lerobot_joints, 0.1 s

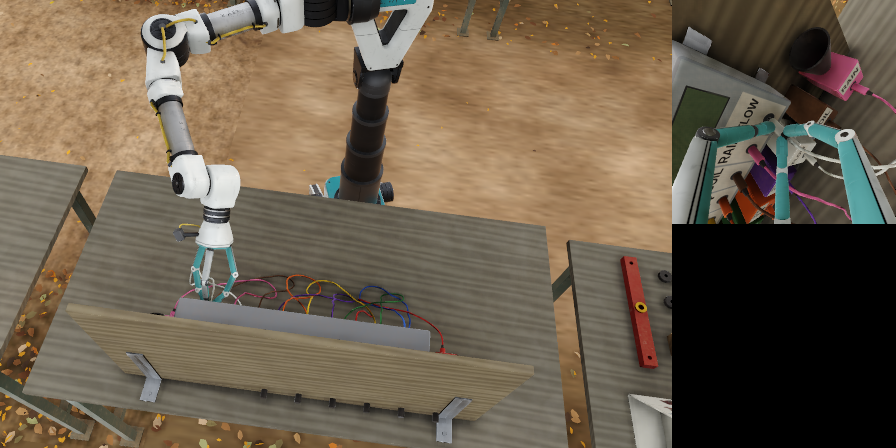R joints 97 80 -111 88 -120 38 46, 639 -586 238, 66 -24 -71, -67 24 -70, 11, tips 0 -20 200, 8 1 197, -7 1 197. Torso joints 506. Base. Camera 1186 -473 1426, -50 16 -85, 23 97 5
{"j1.pos": 96.5, "j2.pos": 79.9, "j3.pos": -111.3, "j4.pos": 87.9, "j5.pos": -120.5, "j6.pos": 38.5, "j7.pos": 46.3, "grip.pos": 6, "thumb_x.pos": 0.0, "thumb_y.pos": -20.3, "thumb_z.pos": 199.8, "index_x.pos": 7.6, "index_y.pos": 1.5, "index_z.pos": 197.3, "middle_x.pos": -7.2, "middle_y.pos": 1.0, "middle_z.pos": 197.2, "t1.pos": 506.0, "forward.pos": 0.0, "left.pos": 0.0, "turn_left.pos": 0.0}

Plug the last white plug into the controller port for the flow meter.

{"j1.pos": 96.4, "j2.pos": 78.2, "j3.pos": -111.0, "j4.pos": 85.0, "j5.pos": -118.4, "j6.pos": 37.9, "j7.pos": 44.4, "grip.pos": 9, "thumb_x.pos": 0.0, "thumb_y.pos": -20.3, "thumb_z.pos": 199.6, "index_x.pos": -10.4, "index_y.pos": -2.0, "index_z.pos": 190.2, "middle_x.pos": 10.6, "middle_y.pos": -2.4, "middle_z.pos": 190.1, "t1.pos": 506.0, "forward.pos": 0.1, "left.pos": -0.1, "turn_left.pos": 0.0}
